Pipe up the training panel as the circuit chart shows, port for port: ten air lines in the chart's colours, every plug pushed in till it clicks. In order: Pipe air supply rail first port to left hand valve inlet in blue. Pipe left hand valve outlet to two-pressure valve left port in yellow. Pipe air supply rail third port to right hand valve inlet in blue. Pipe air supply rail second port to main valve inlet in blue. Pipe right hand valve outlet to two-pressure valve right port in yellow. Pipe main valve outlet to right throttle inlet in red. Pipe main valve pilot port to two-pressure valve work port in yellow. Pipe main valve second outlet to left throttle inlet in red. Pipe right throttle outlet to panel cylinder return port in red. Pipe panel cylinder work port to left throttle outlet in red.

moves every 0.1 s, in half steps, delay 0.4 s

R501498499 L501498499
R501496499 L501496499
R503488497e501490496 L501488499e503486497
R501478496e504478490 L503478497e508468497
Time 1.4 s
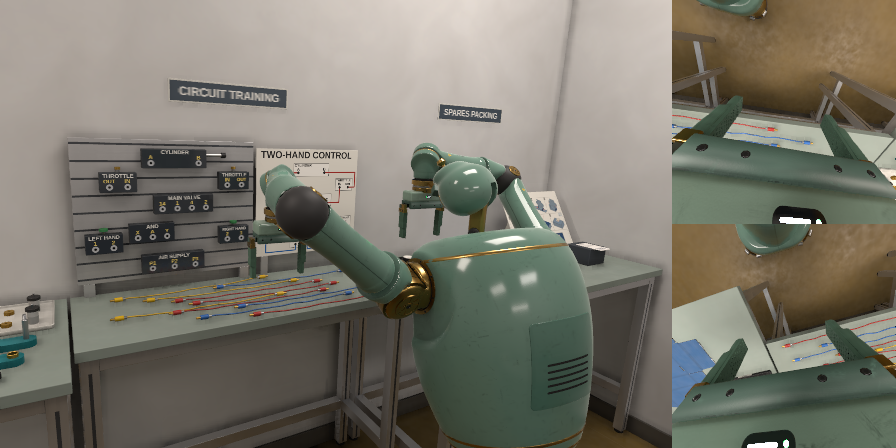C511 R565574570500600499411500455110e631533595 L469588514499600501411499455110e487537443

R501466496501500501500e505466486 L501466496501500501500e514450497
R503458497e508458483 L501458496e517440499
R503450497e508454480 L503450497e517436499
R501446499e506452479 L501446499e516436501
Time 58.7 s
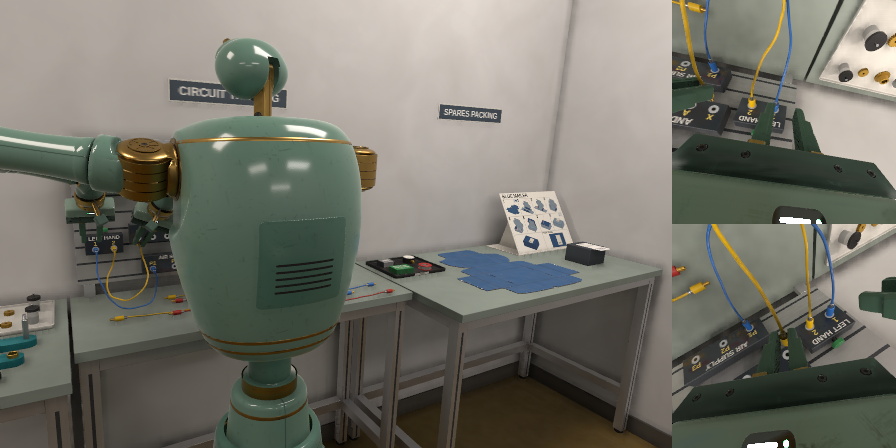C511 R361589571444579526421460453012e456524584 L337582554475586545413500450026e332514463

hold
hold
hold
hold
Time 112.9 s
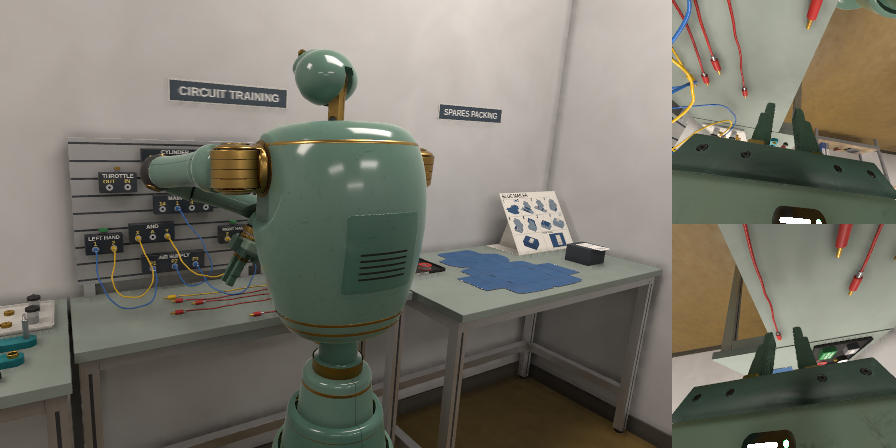C511 R526613598541587528444500583026e538524631 L432608543457586474551500414026e389535543

hold
B500499500
R500500500 B500492500
B500479500
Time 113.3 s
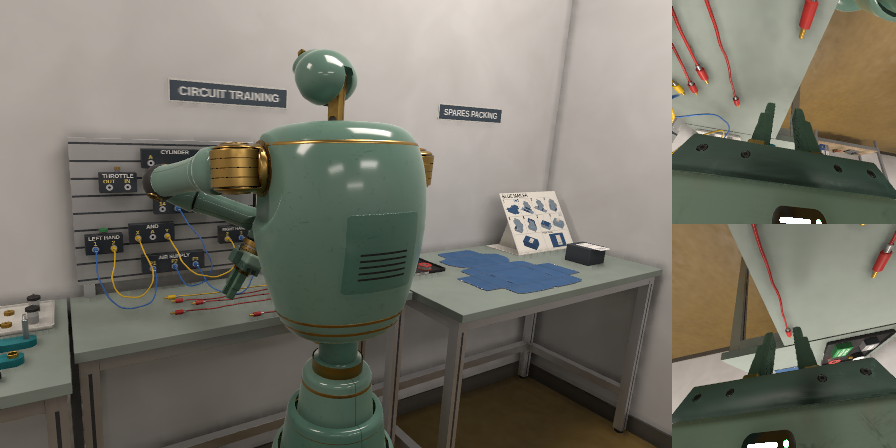C511 R531615597543587525449500586026e543525631 L432613542457587474551500414026e390539543

B500467500
B500460500
B500460500
B500465500
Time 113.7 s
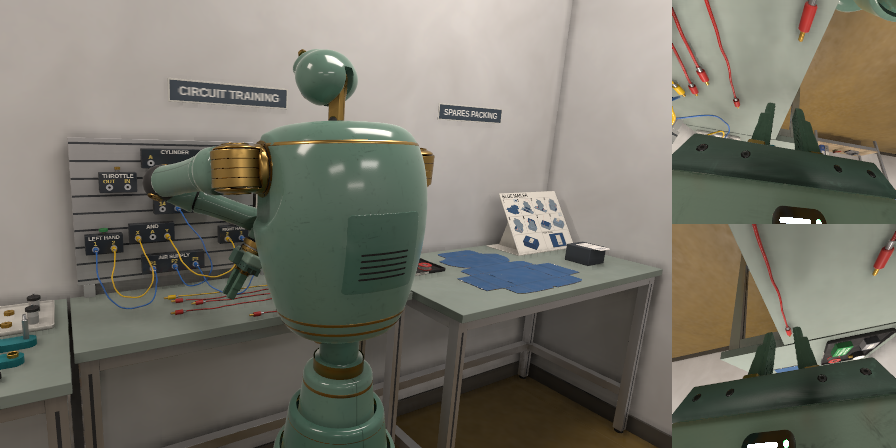C511 R532614598543587526449500586026e544525632 L433614542457587475551500414026e391539544

B500477500
hold
hold
hold
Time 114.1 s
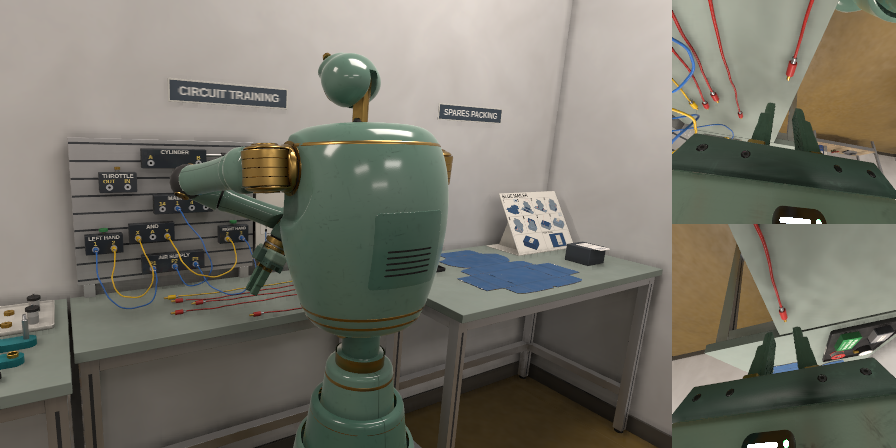C511 R547615606543587525449500586026e557525640 L448613551457587475551500414026e404539551

hold
hold
hold
hold
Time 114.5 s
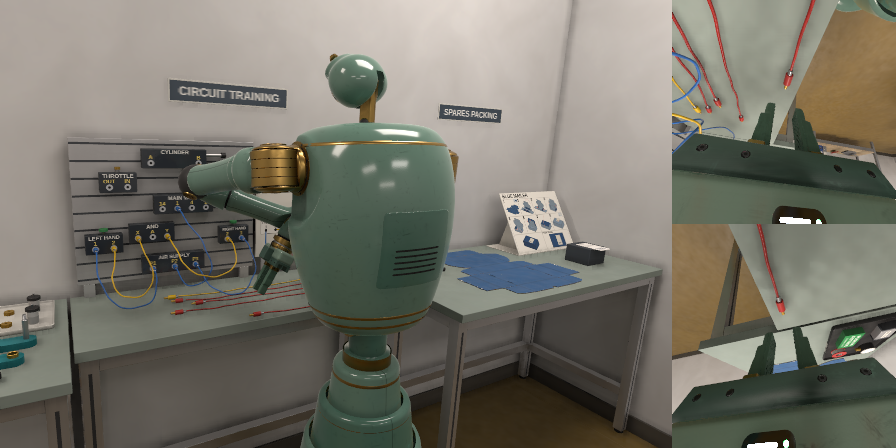C511 R550614608543587525449500586026e562525642 L451614553457587475551500414026e409539554

hold
hold
R500510500 L500510500
R500522500 L500522500
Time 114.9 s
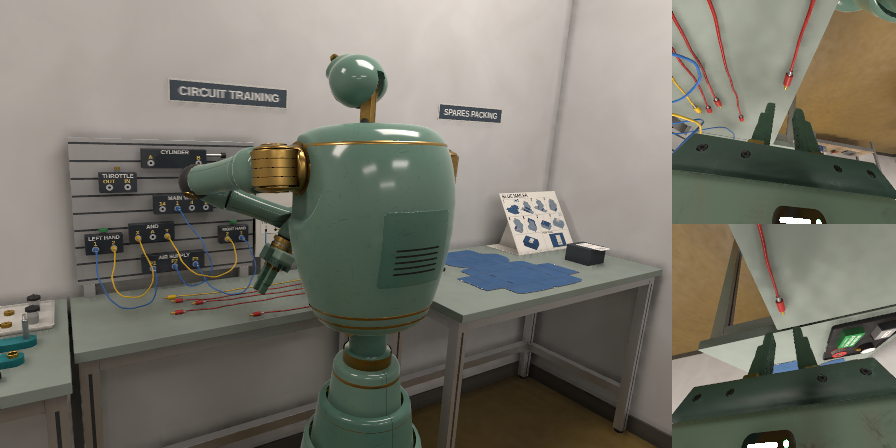C511 R550615608543587525449500586026e562525642 L451614553457587475551500414026e409539554

R501532501 L503532500
R501536501 L501534501
R503524500 L501524501
R501510499 L500510500
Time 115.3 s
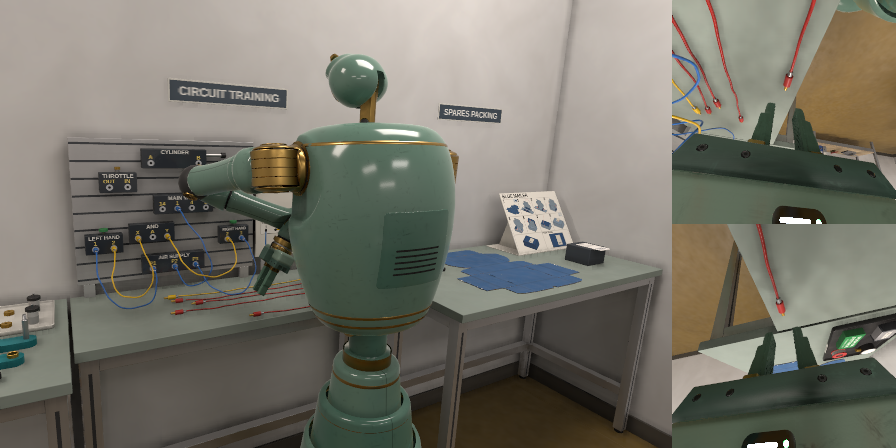C511 R550616608543587525449500586026e561526642 L451615553457587474551500414026e409540554

L501502499
hold
hold
hold
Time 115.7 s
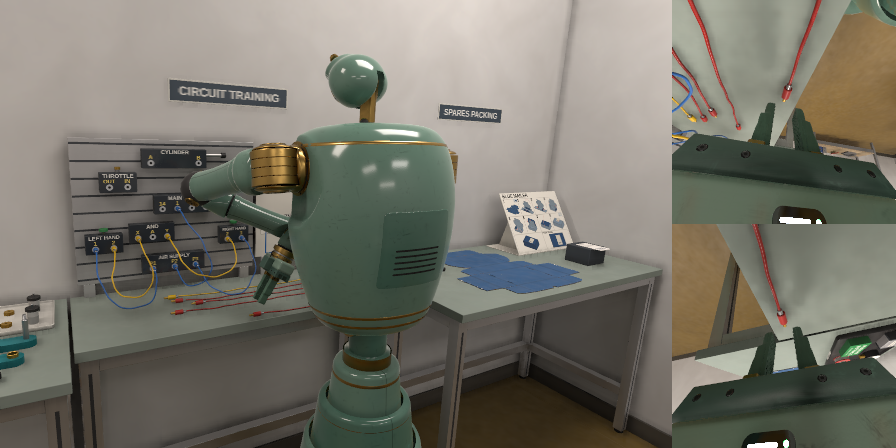C511 R551622608543587525450500586026e560531642 L451621553457587474551500414026e411544554

R500510500 L500510500
R499520501 L501522499
R499532501 L503534500
R499536499 L503538500
R499532499 L501532499
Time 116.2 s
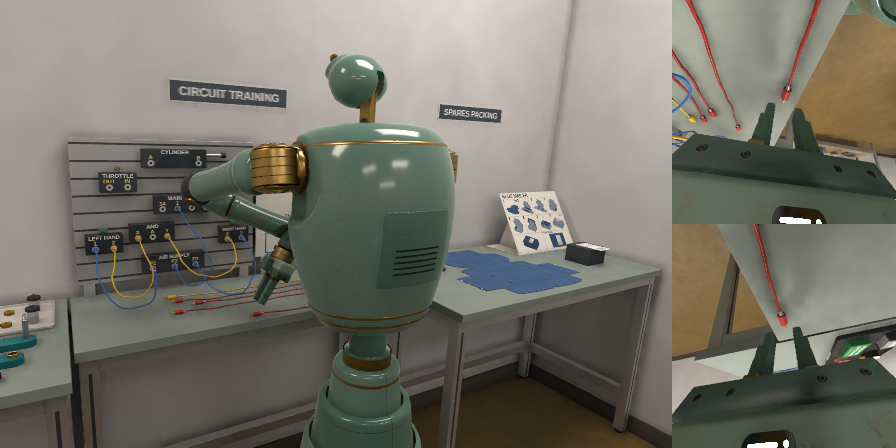C511 R551622608543587525450500586026e561531642 L452621553457587474551500414026e411544554

R500522500 L500522500
R500512500 L500512500
R501504499
hold
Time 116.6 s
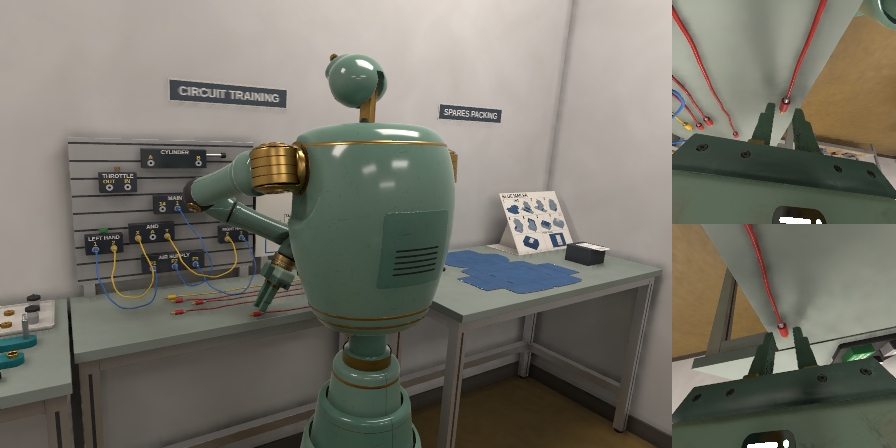C511 R550628608543587525450500586026e559535641 L452627553457587474551500414026e412548554

R501504499500500500475 L500502500500500500474
hold
hold
hold
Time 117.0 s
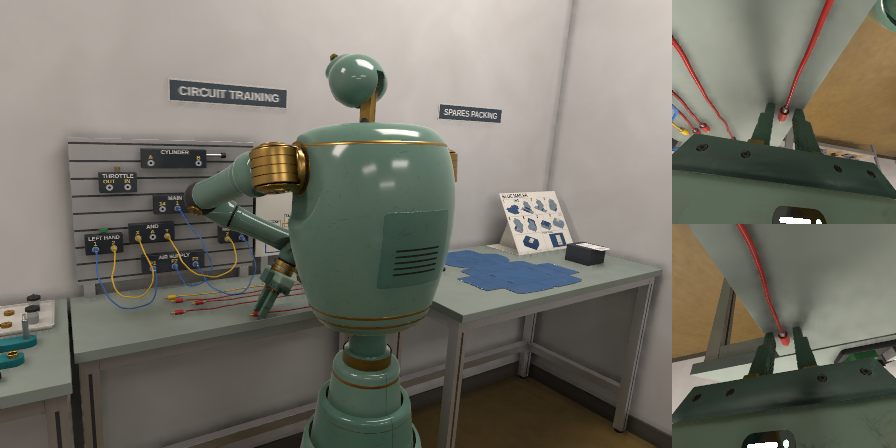C511 R550631608543587525450500586025e559537641 L452630553457587475551500414026e413550554

hold
hold
R496492504 L500490500
R494474503 L501472501
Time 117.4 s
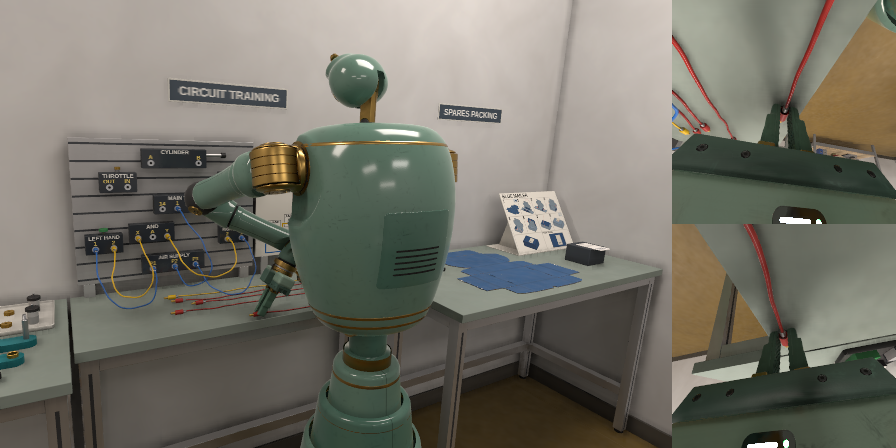C511 R551631608544586525450501586012e559538641 L452630553457586475551500414012e413550554

R489446500501496501500 L497444506501504499500
R479422497500492503500 L492422512503506500500
R457412496500488503500 L480410525506512500500e476428497
R436416498502480504500 L468410538507520498500e471420487
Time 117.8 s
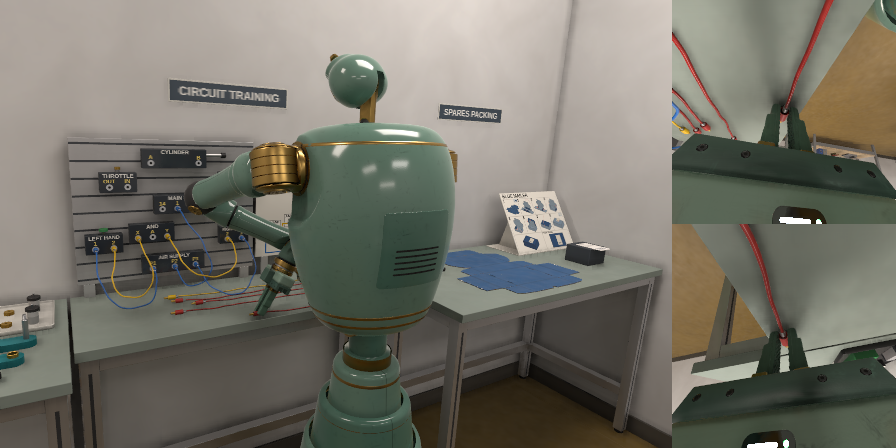C511 R550630608543587525450500586012e559537641 L452629553457587475551500414012e413549554

R416432499503472506500 L454420550510528498500
R404450498503468508500 L446436556513532498500
R397460500503466508500 L443446559515534498500
R398466501502466510500 L446454556515534498500
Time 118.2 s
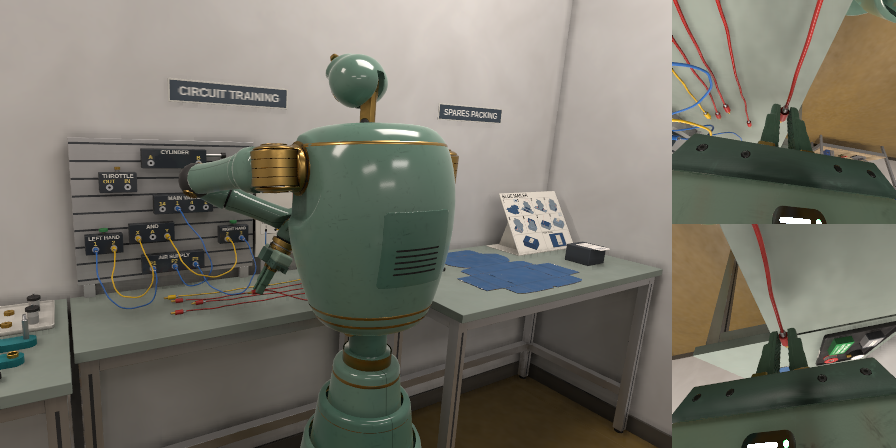C511 R541612608538588530442498581012e555522641 L448610559456588482543503410012e407534553

R397464503503464511500 L448454553517536497500
R397460503503464511500 L450456549515534495500
R397454503503464511500e468464476 L451454544515534495500
R397450503502464510500e478466480 L454452541515534498500
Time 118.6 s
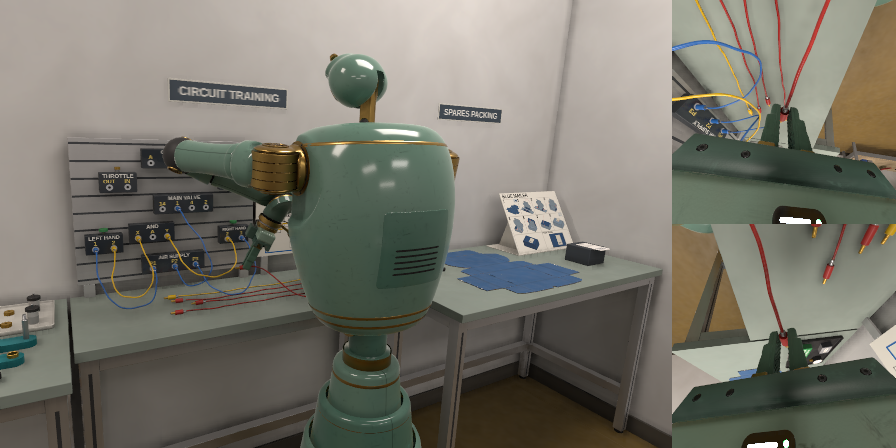C511 R521603608524589539424492565012e542513636 L437599571456590502520512403012e400519544

R398446504503466508500e479466478 L459452538515534498500e473488415
R400444505503466511500 L462452535517534497500e478496415
R401444501503464511500 L464456530515534495500e481504414
R400440500503464511500e494478489 L467456530515536495500e488502418
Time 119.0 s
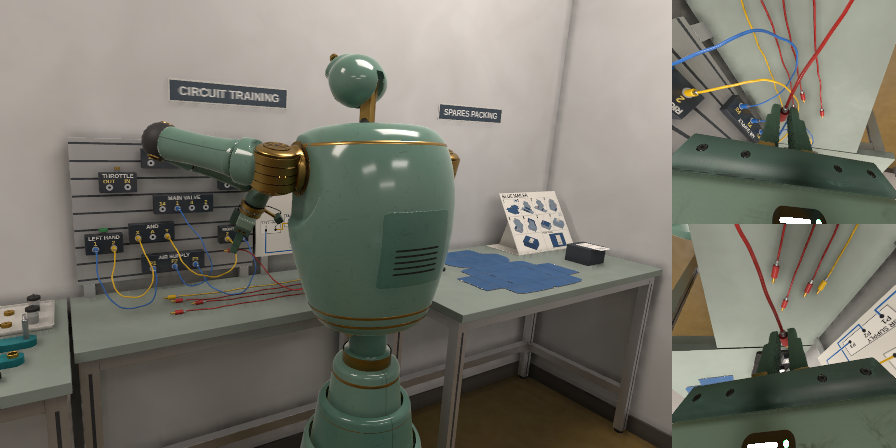C511 R499594609507589545411485543012e535506631 L426589580462590523496523403012e394511528

R402440494503464511500e485472478 L473460524515536495500
R403442492503466511500e484470477 L477464522517534497500
R402438488503464511500e482478478 L480466519517534497500
R405442485502464510500 L485472516514534497500
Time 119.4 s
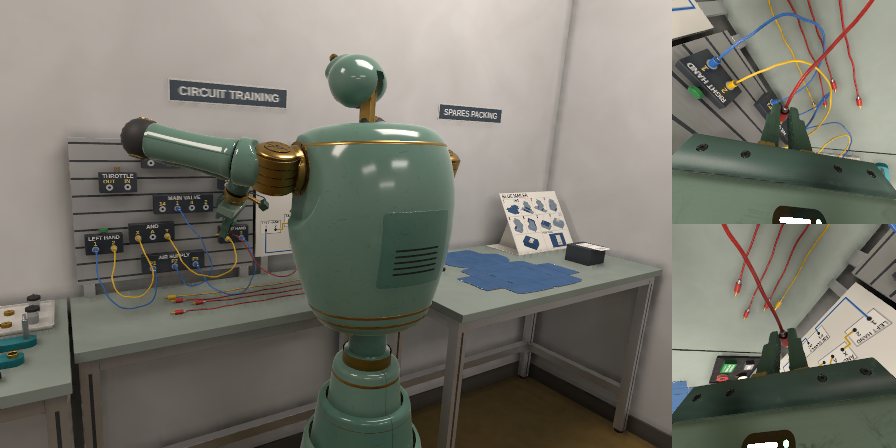C511 R480584610491588546405479522012e532500628 L419580586471588539475532409012e391511515

R407442482503464511500 L489472515515534495500
R407442482503464511500 L492474512515534495500
R406442481503464511500 L490476510517536497500
R407442482503464511500 L491478513515534495500
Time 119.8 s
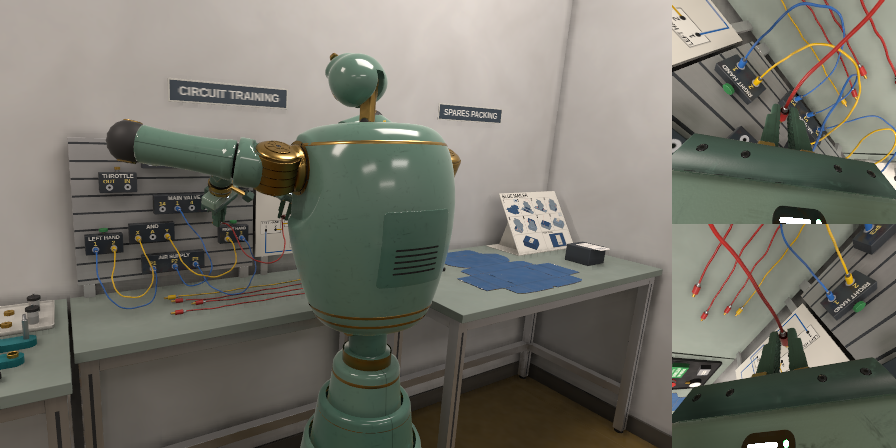C511 R460571608473586543404471496012e529495624 L415573591485583554454543422012e390512500

R408446491502466510500 L488482522514532497500
R412454501502470510500 L486484527514530497500
R428470516502478507500 L480490533510522498500
R447484525502486504500 L479496535507512498500
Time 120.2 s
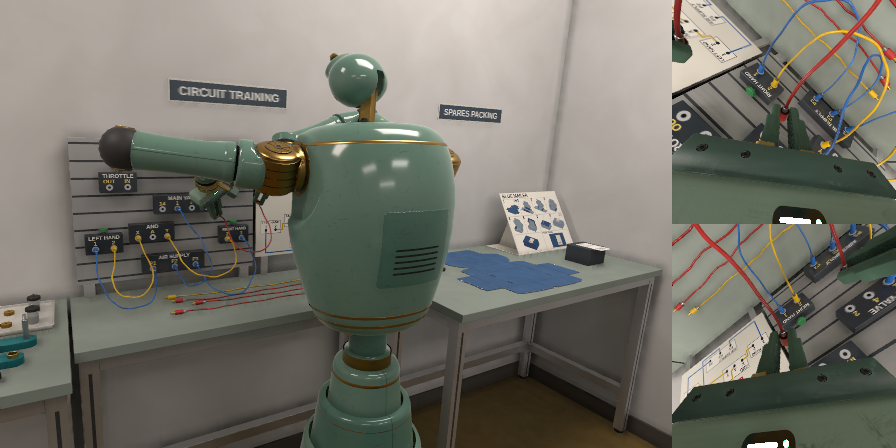C511 R440559604456582536411465471012e525494620 L412568593502576565438552441012e391516490

R471494522500494503500 L487500523503506500500
R490498510500498503500 L495498512
R500500503
hold
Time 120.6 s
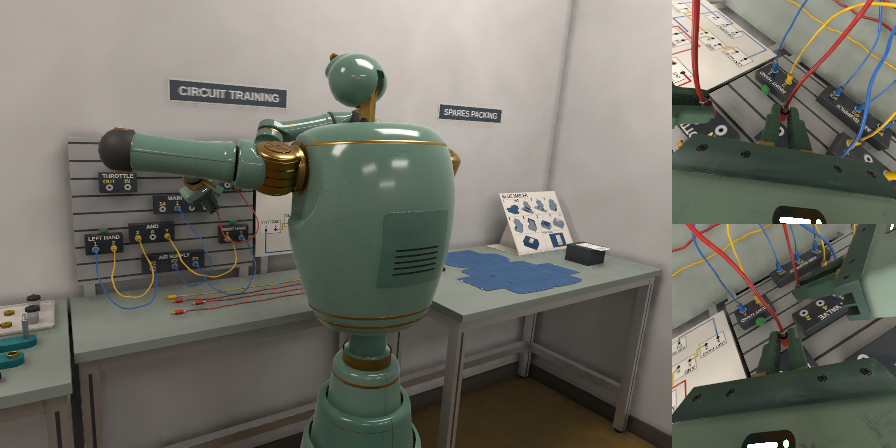C511 R423551605446579527420461454012e520496616 L409565600516571569430557458012e391517490

hold
hold
hold
hold
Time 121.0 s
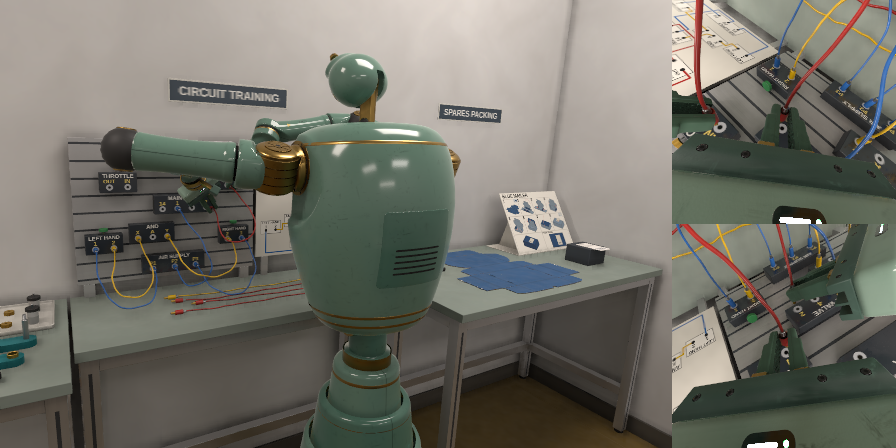C511 R420550607444579527421460453012e519498616 L407565602518570569429558460012e390516493

hold
L500500500
hold
hold
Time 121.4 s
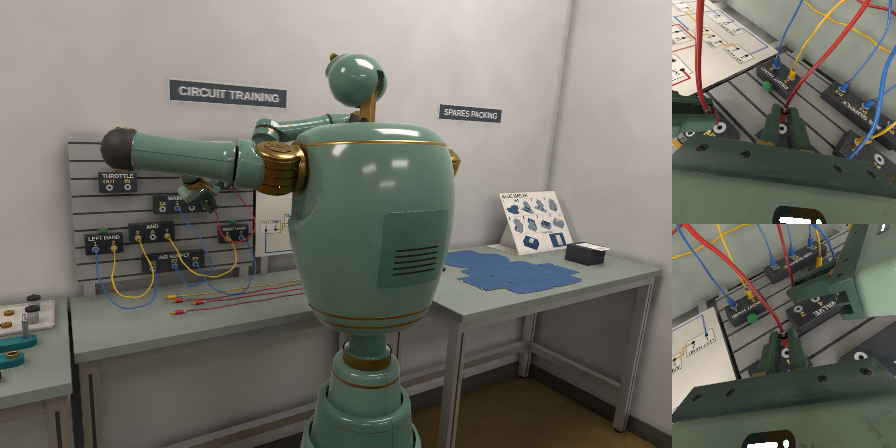C511 R420550607444579527421460453012e519498616 L407565602518570569429558459012e390516493

R499500510 L493500505
R496500519 L483502512
R494500524 L481502518
R491500524 L481500521
R492498520 L487498518
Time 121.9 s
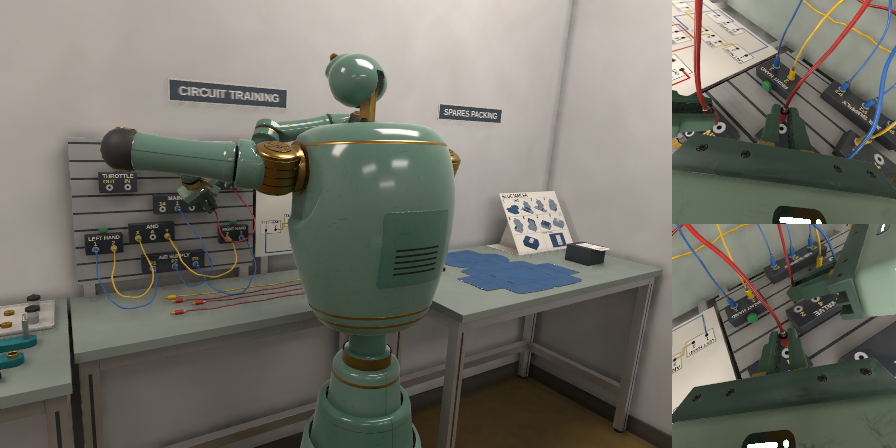C511 R420550607444579527421460453012e519498616 L407565602518570569429558459012e390516493

R492498514 L492498514
R495498509 L495498509
hold
hold
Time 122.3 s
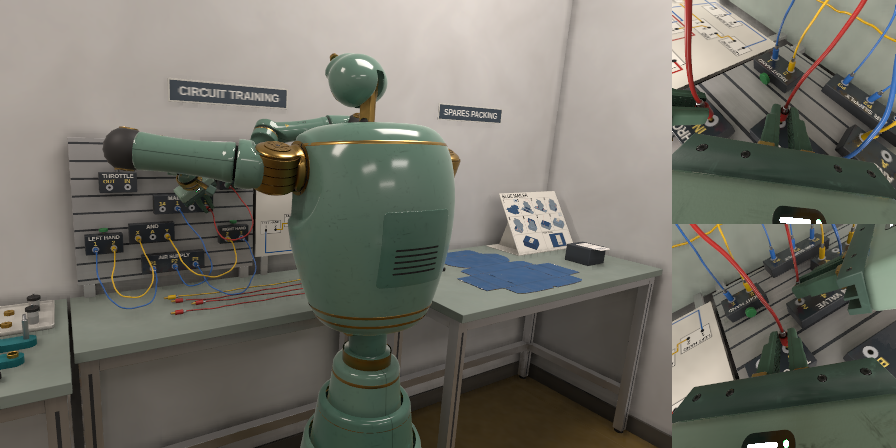C511 R418551612444579527421460453012e519499617 L403566606518570569429558459012e390516496

hold
hold
hold
hold
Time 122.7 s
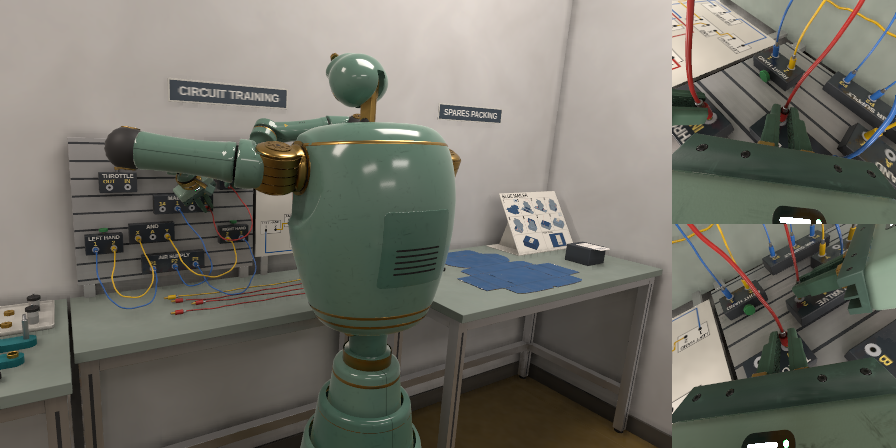C511 R418551614445579526421460453012e518500616 L403566607518570569429558459012e390516498

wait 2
R495500512 L493500513
R489500520501500501500 L489500520
R487500526 L485500525504498501500
R483500530503502503500 L481500529
R483500530504502504500 L483500528
R484500526 L487500520503498503500
hold
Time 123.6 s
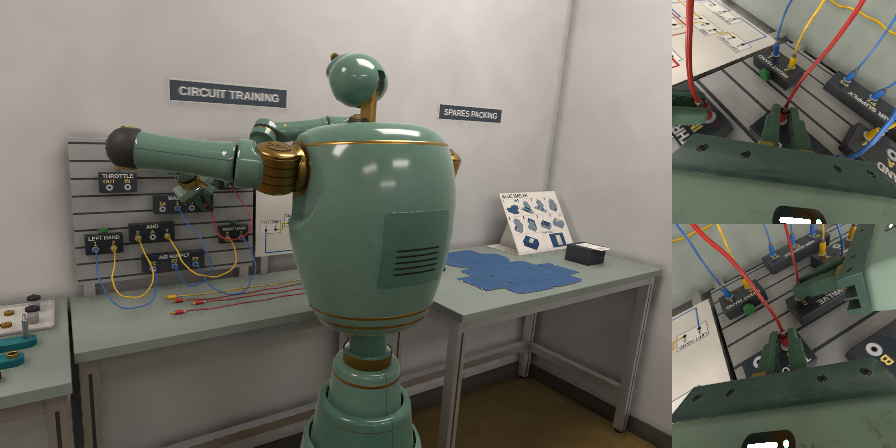C511 R417551614445579526421460453012e517501616 L402566608518571568429558459012e389516500

hold
hold
R485502522507500504500 L493500510
R487502523510498507500 L499500501
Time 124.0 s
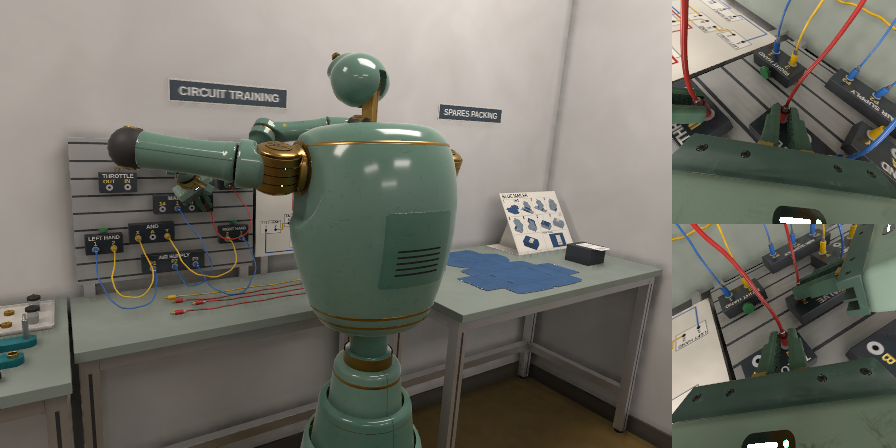C511 R417550615445579526421460453012e517501616 L401566609518570569429558459012e389516501

R487502523503500503500 L500500500
R487500523494504497500
hold
R488500522504502504500 L500500500
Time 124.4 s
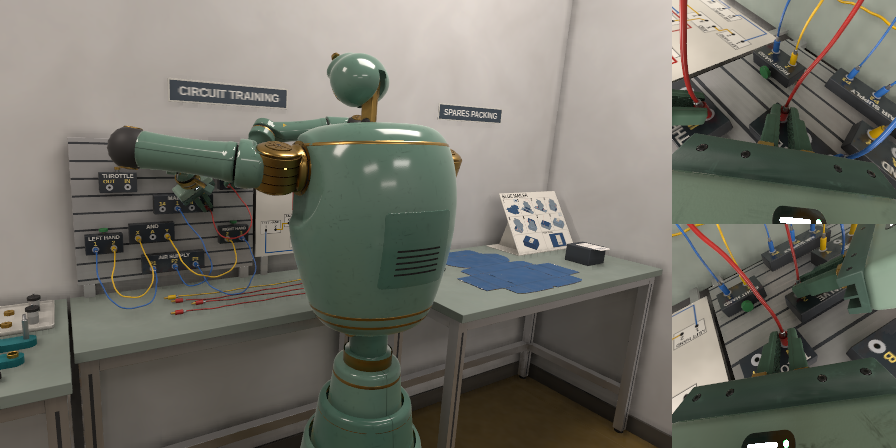C511 R416550616444578527421461452012e517501616 L401566609517570569429558459012e389516501

R488500522507500507500
R488500522507502507500
hold
hold
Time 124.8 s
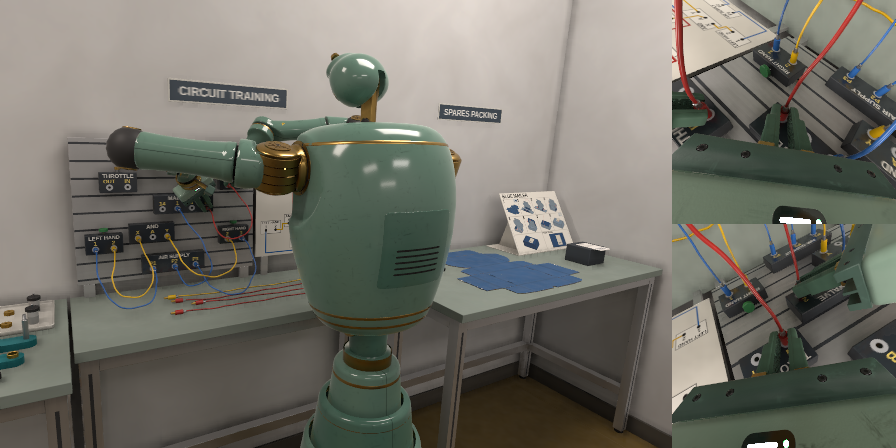C511 R416550616447581524420461454012e516501616 L401566609516569570429558459012e389516500

R493500510
R499500501
R500500497
R500500497501500501514 L501500499500500500514
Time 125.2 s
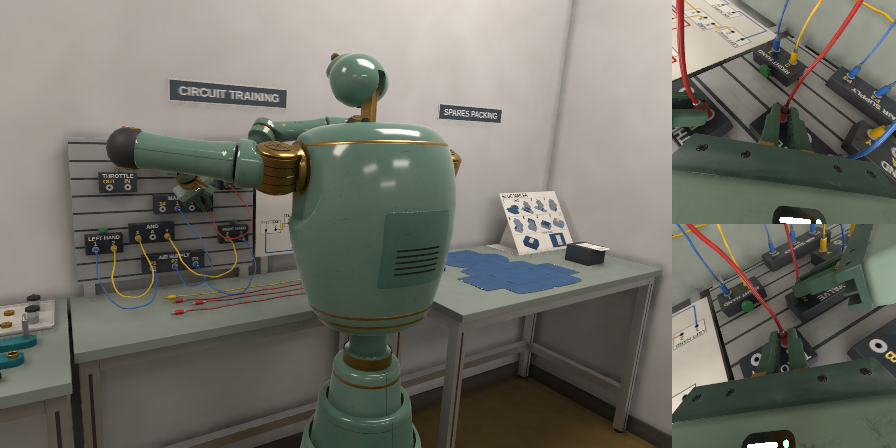C511 R416550616445580526421460453012e517501616 L401566609516569570429558459012e389516500

hold
hold
hold
R503498500 L501498499
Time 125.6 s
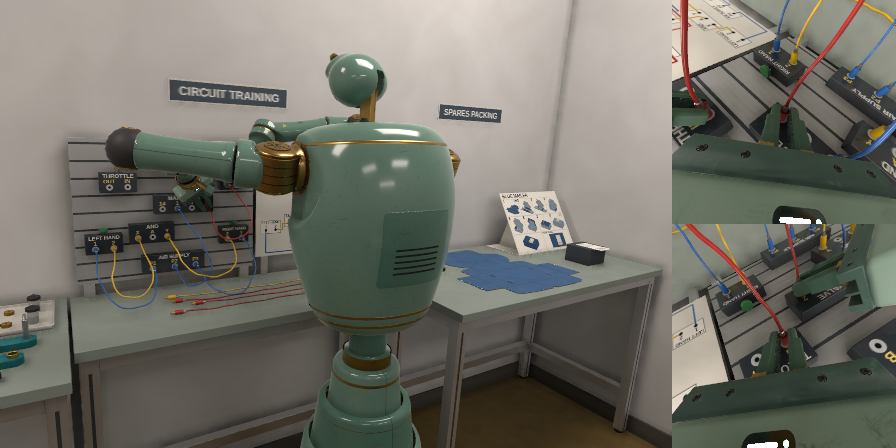C511 R416551616444578527421460453012e517500616 L401566609517569570429558460012e389516499

R508490494 L500492489
R518478487 L499482477
R530456479 L494462459
R540432477 L488442445
R540412486e534452504 L475428442
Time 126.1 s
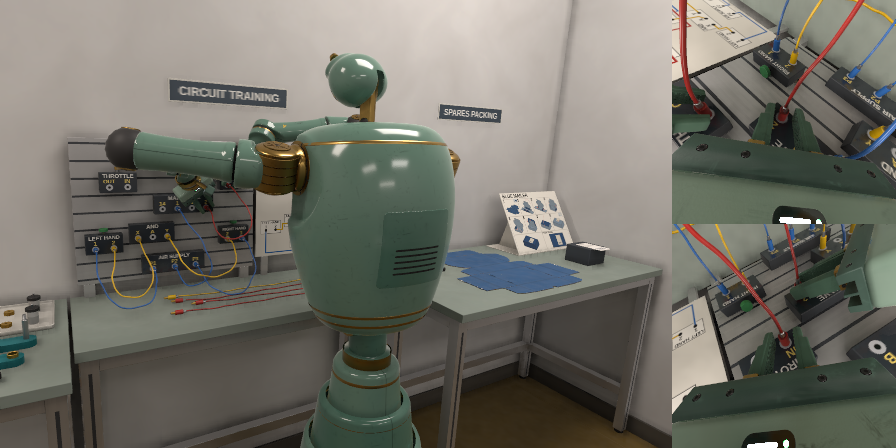C511 R416551616444578527421460453026e518500616 L401566609517569570429558460026e389516498

R542410498499502499500 L464426442497498500500
R553450519498512496500 L459456429494488500500
R568500533497520494500 L461492415490478502500
R572546537498524493500 L470526409487474502500
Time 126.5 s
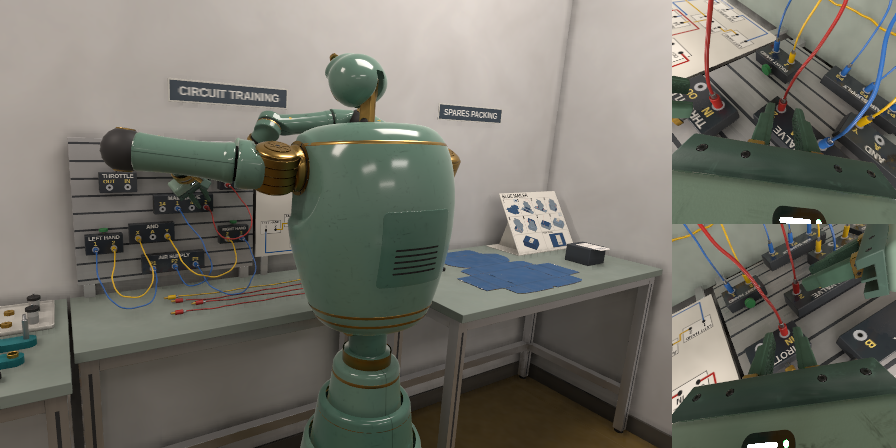C511 R422542613444578528421460453026e522494617 L400559602516569570429558460026e390516491

R571572538498526493500 L478546415487474502500
R565588536497528492500 L484560423486472503500
R561590534497528492500 L489564430486470503500
R558590529498530490500 L495566438485468502500e525528464
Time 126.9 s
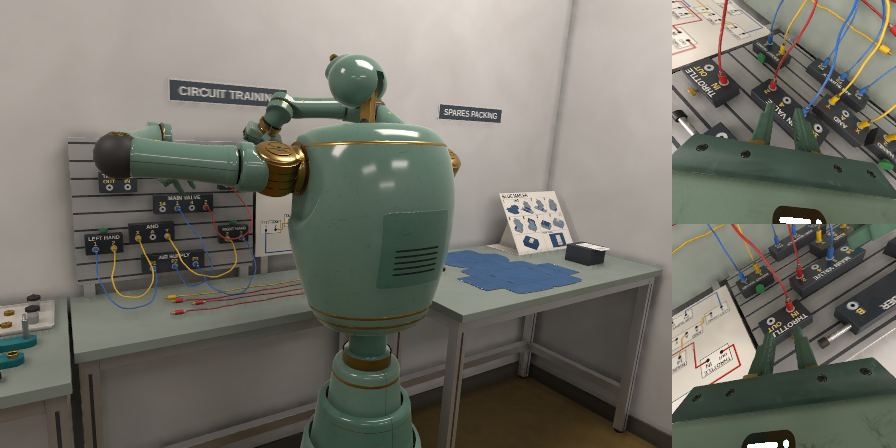C511 R433532616447579531417461459026e531486620 L392550586510572569432556452026e394519477

R553588525498532490500 L499566448483468503500e517522475
R549586521495534490500 L503564456483466503500e511514485
R545582519495536490500 L506562462485464505500
R542580517497536489500 L509558467485464505500
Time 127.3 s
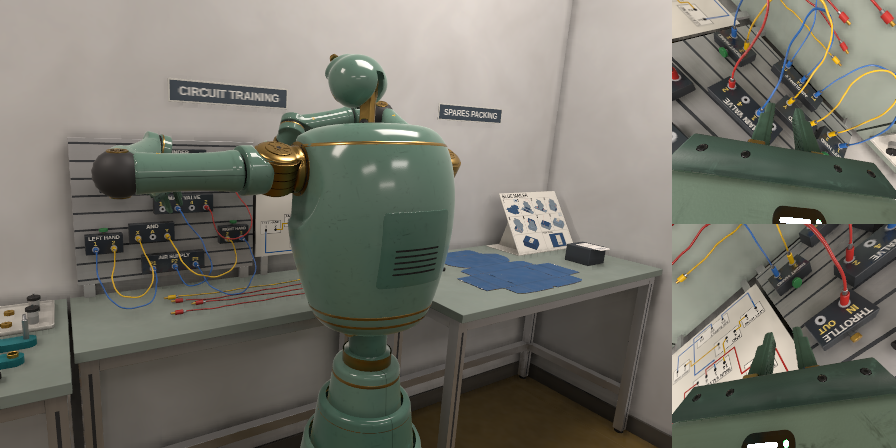C511 R446549623458582538409465477026e536490626 L388561570495578563443550435026e400527464

R539576514498536490500 L510556471483466503500
R537572513498536490500 L512556475483466503500
R537570510497536489500 L515556478483466503500
R534568510495536490500 L516552480485466502500
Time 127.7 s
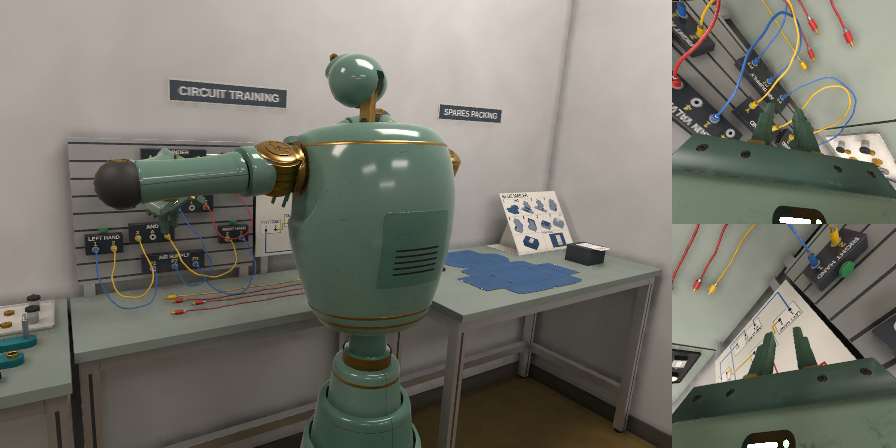C511 R457567628475586544404472501026e535496628 L388575560479584551461540417026e403530460

R533566509497536492500 L516550480486466503500
R533566509498536490500 L516550482485466505500
R533564506498536490500e484554499 L516550485483466503500
R530564506497536492500e487556499 L518550487483464503500
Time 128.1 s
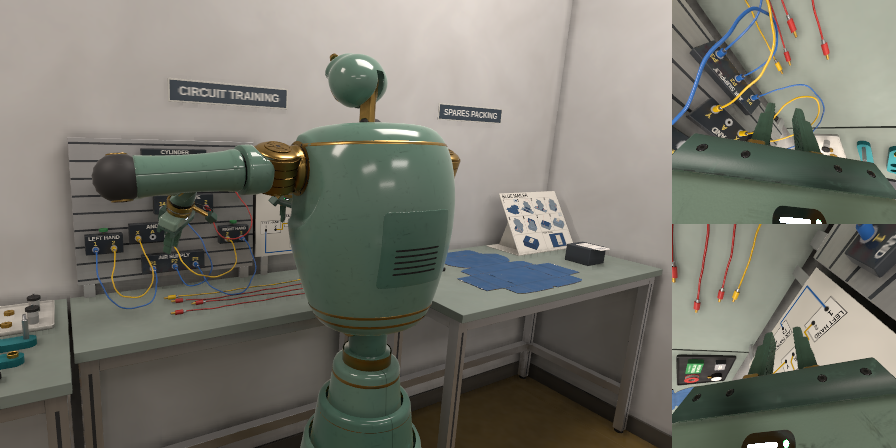C511 R465583631494588547406479526026e529503627 L390587555466588534482529406026e399527466

R530564506495536490500 L521550486486464503500
R528562505495536490500 L521546486486466503500
R528560502497536492500 L521546486485466502500
R527558500498536490500 L521546489483466503500
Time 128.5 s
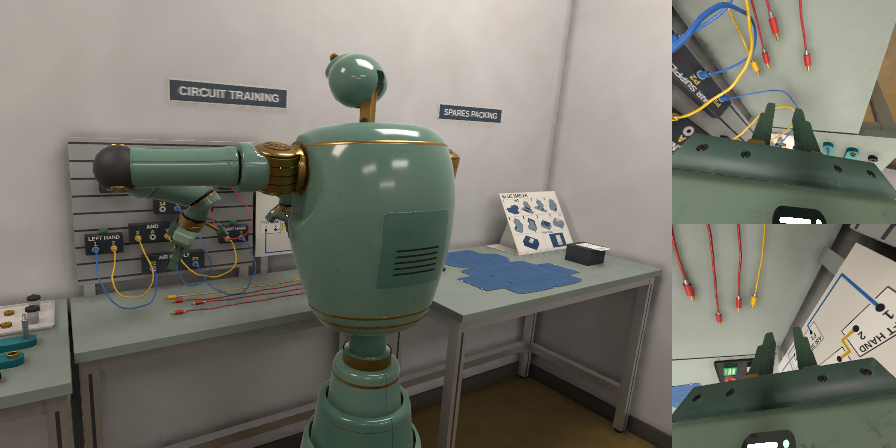C511 R471597632513589544415487551026e525513627 L393598551458590514506518402026e393524480

R524556500497534492500 L521544492486468503500
R520546502498528493500 L518536492489474503500
R516534501498520496500 L515526492490480502500
R510518498500512497500 L510514495
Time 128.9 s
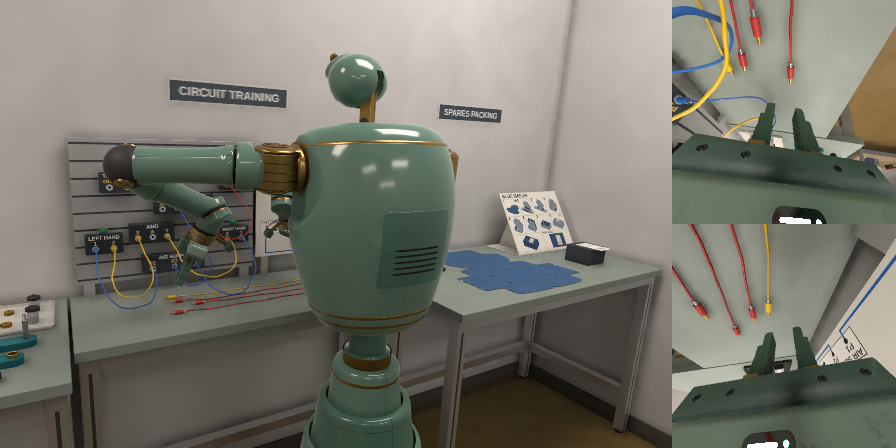C511 R477611633530588536431494572026e522525625 L398609549455589493531508405026e389525498

R504508498 L504504498499496499500
hold
R500500500500500500500 L500500500500500500500
hold
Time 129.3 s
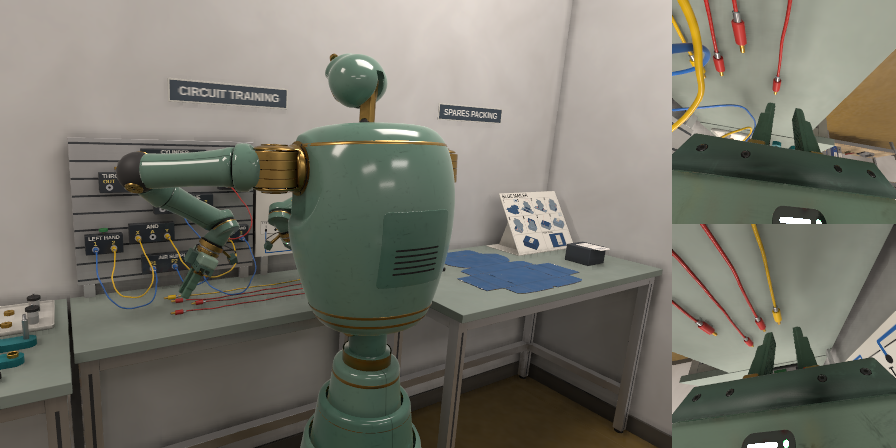C511 R482621634542587527447499585026e520534623 L401617547456587476549501413026e390530511

hold
hold
R501510499500502500500 L501498499
R501522496500506500500
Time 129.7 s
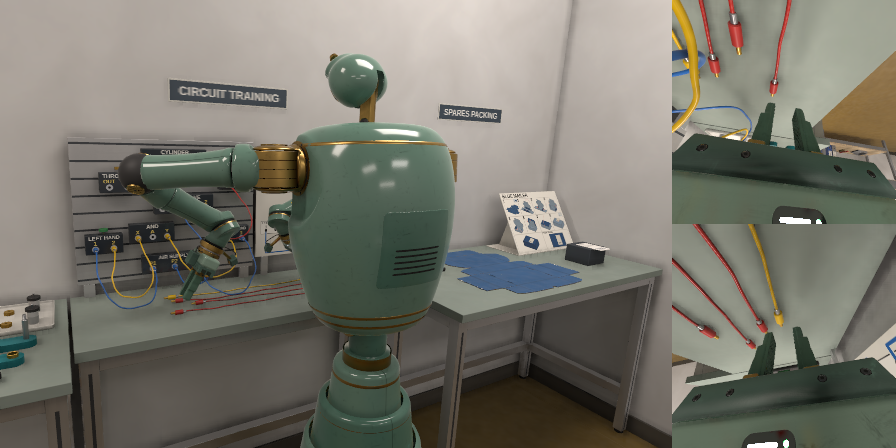C511 R482622634543587526449500586026e520535622 L402618547457587475551500414026e390531512

R503534494500508500500
R503538497500508500500
R503534497
R500524497
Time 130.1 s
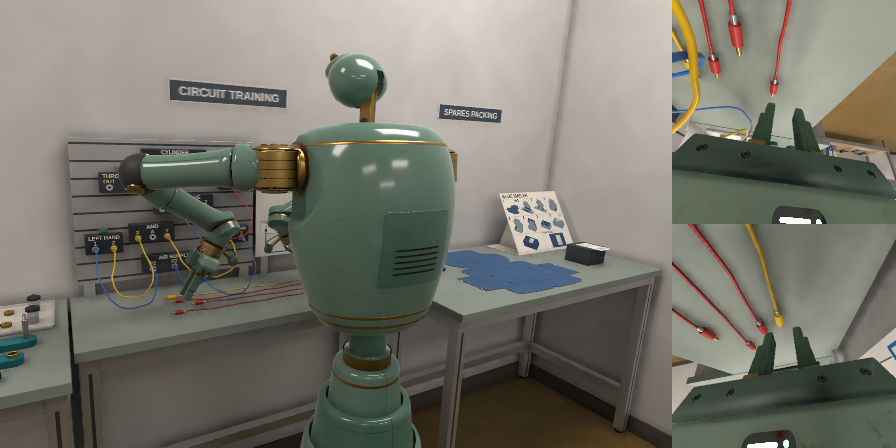C511 R482624634543586525450500587026e519536622 L402618547457587475550500414026e390531512

hold
R500504500
hold
R501500499500500500474
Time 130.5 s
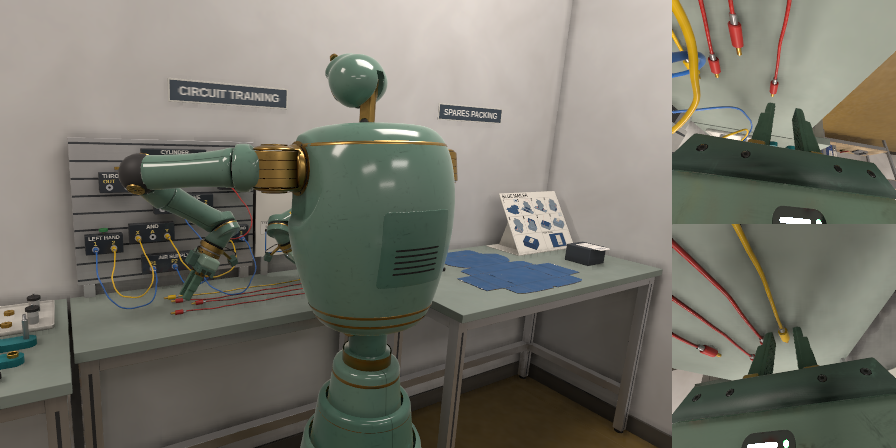C511 R483631633545586523454500589026e518542619 L402618547457587475550500414026e390531512

hold
R500500503
hold
hold
hold
